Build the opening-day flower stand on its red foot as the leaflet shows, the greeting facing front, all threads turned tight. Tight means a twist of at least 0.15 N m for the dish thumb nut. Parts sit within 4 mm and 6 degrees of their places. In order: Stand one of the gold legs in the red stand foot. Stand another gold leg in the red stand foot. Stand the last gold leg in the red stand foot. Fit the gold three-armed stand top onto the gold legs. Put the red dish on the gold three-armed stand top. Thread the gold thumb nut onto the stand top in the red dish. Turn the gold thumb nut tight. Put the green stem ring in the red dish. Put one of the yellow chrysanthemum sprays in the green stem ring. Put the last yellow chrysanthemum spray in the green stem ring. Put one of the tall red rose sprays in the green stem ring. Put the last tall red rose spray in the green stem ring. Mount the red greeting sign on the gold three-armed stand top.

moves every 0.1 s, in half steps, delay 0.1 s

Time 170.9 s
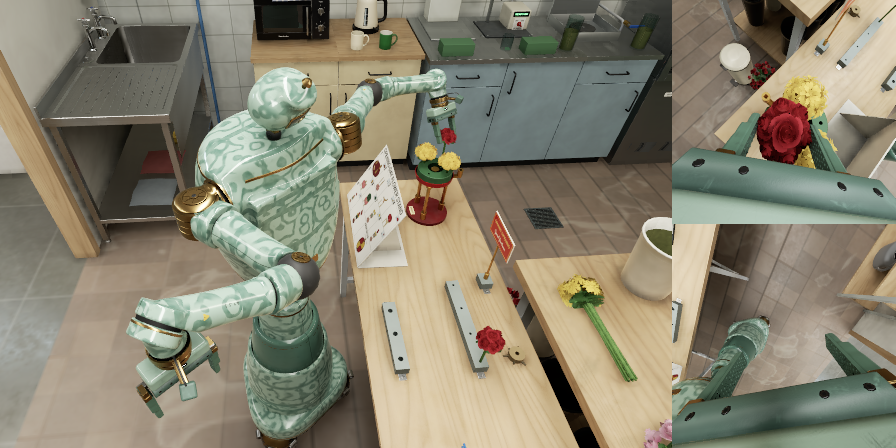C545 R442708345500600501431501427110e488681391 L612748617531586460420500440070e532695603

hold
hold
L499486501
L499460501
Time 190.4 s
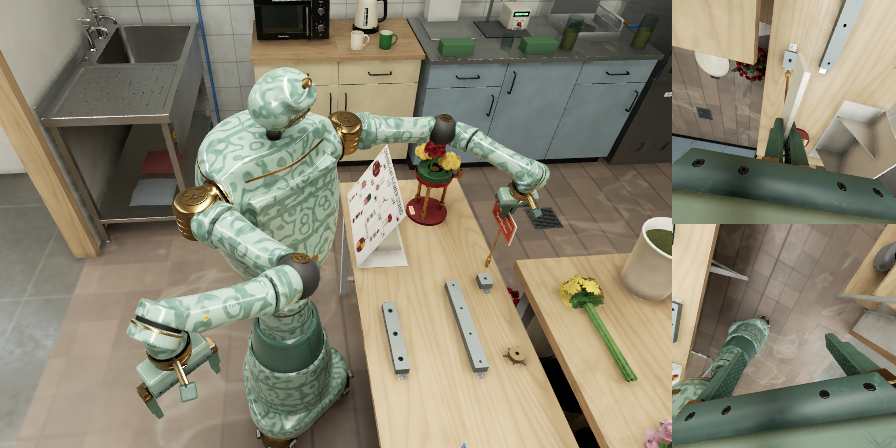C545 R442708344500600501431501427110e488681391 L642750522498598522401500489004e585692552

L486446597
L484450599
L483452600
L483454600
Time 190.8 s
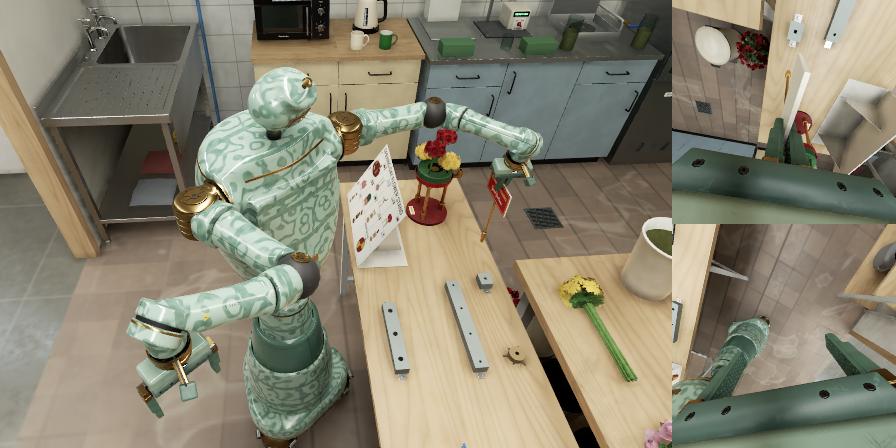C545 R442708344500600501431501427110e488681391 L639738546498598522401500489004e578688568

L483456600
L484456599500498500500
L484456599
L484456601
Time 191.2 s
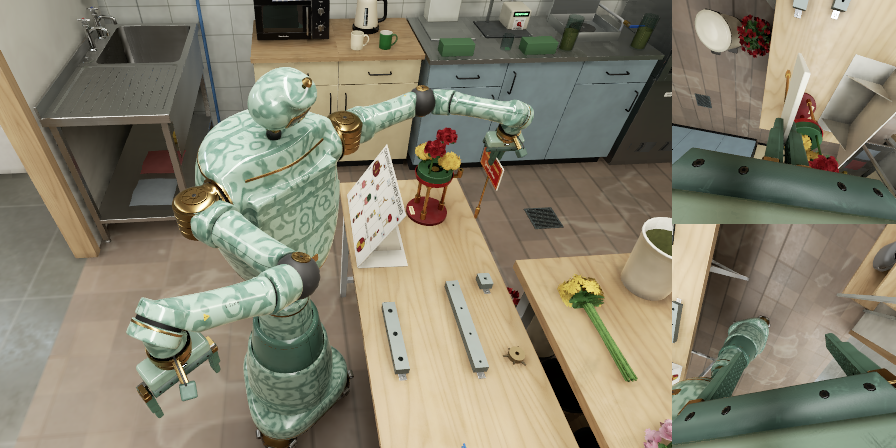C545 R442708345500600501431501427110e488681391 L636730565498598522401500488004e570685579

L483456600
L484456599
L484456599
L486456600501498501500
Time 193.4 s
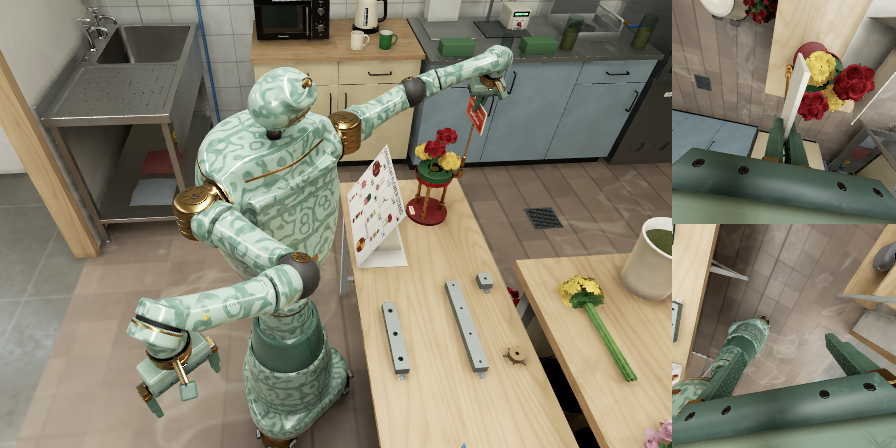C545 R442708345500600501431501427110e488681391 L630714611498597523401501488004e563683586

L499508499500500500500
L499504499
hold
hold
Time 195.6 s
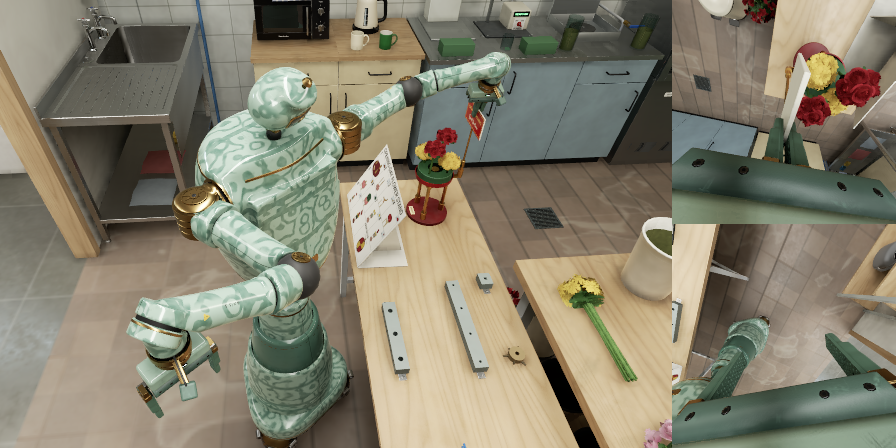C545 R442708345500600501431501427110e488681391 L630719611498597523401501488004e561683588

L500514500
L500506500
hold
hold
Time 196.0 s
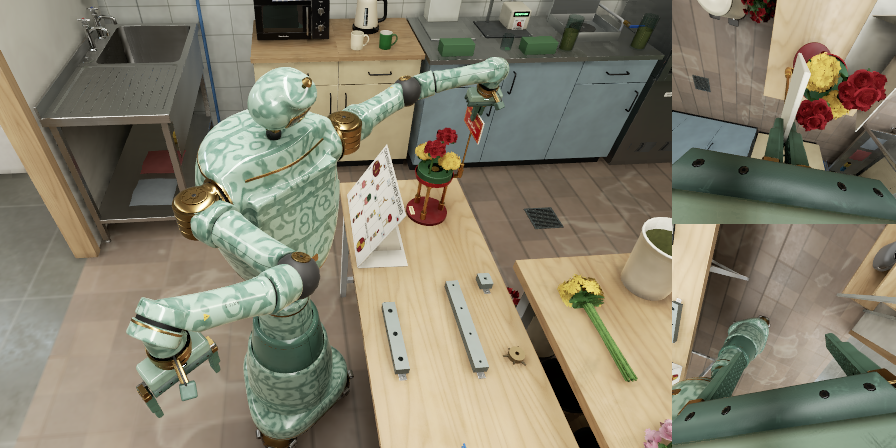C545 R442708345500600501431501427110e488681391 L630722611498597523401501488004e561684588

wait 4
L500498500
hold
L500500500500502500510
L500500500500502500508
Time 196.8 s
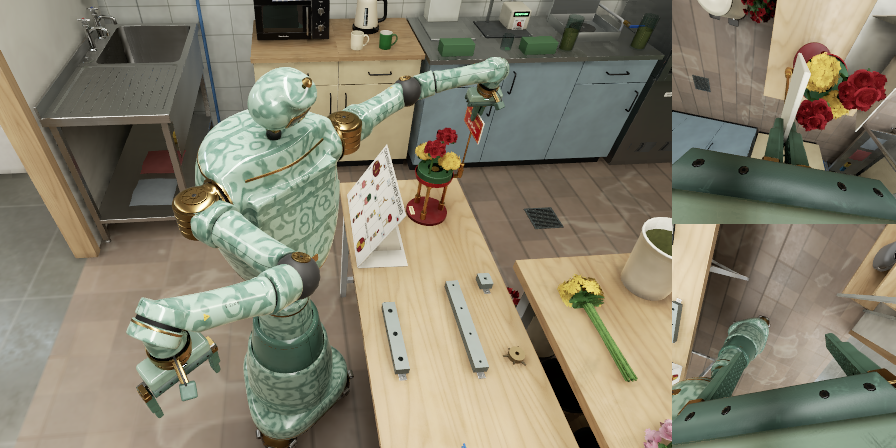C545 R442708345500600501431501427110e488681391 L630722611498597523401501488014e561684588

hold
hold
hold
hold
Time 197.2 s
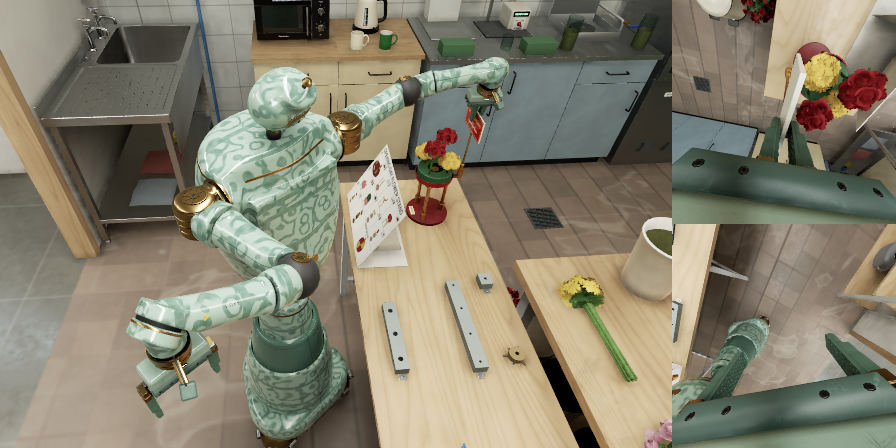C545 R442708345500600501431501427110e488681391 L630722611498597523401501488012e561684588

L499494499
L499470499
L500444500
L497428503
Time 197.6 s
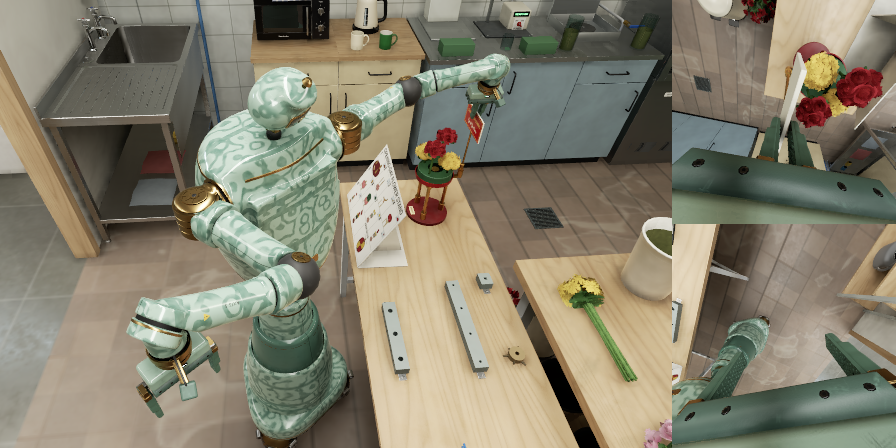C545 R442708345500600501431501427110e488681391 L630715611498597523401501489012e563683587

L489424512
L467438537
L445458564
L429478582
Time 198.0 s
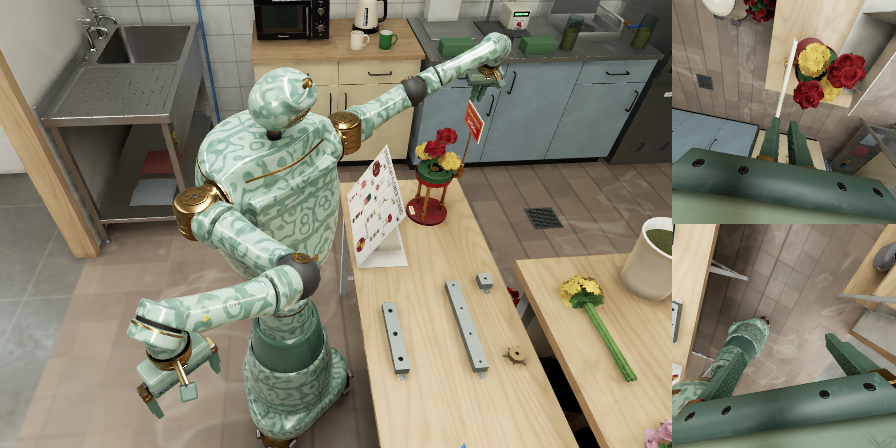C545 R442708344500600501431501427110e488681391 L624702619498597523401501488012e563681586

L427494585501498501538
L427504585e441494542
L432510579500500500500e437486540
L443514567e445486531
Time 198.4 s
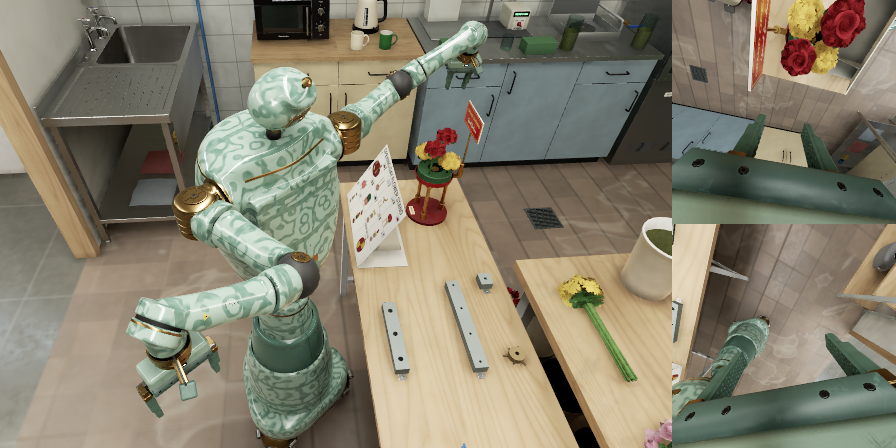C545 R442708345500600501431501427110e488681391 L607703639498597523401501488050e551680595

L456518549e462496522
L476512527
L493504507
hold
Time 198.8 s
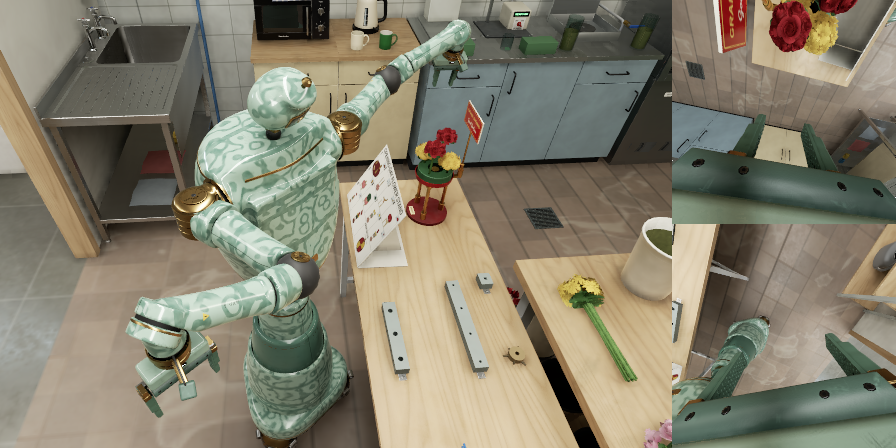C545 R442708345500600501431501427110e488681391 L603706644498597523401501488050e546680598

hold
hold
hold
hold
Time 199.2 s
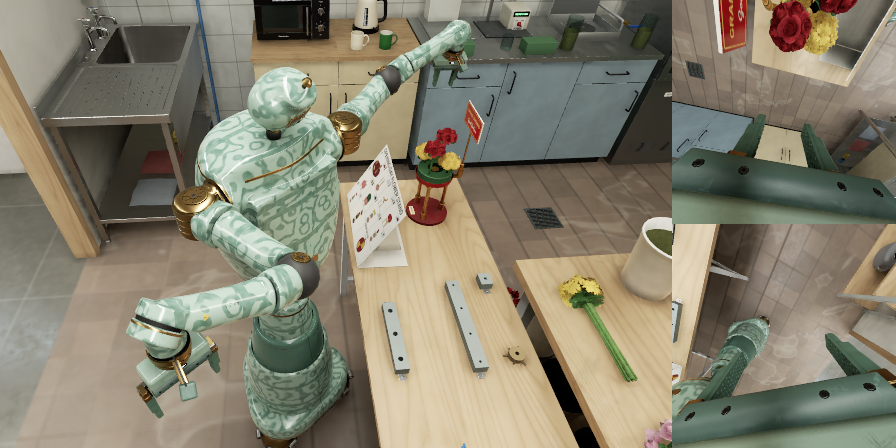C545 R442708345500600501431501427110e488681391 L603705644498597524401501488050e546680598

hold
hold
hold
hold
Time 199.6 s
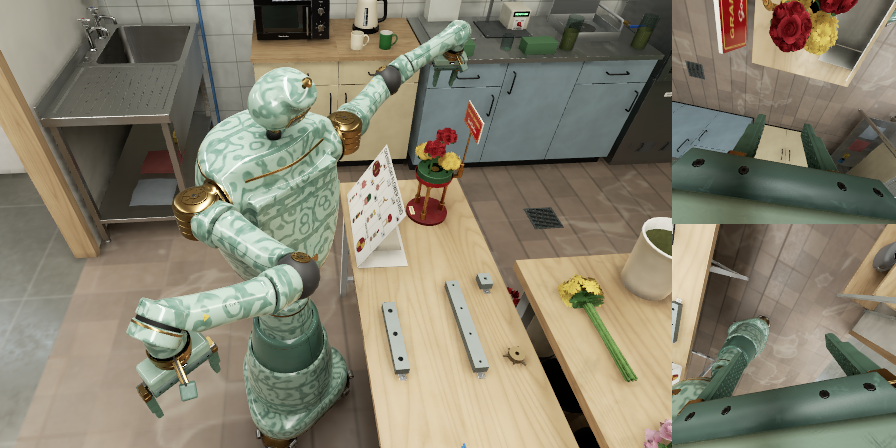C545 R442708345500600501431501427110e488681391 L603705644498597524401501488050e546680598

done
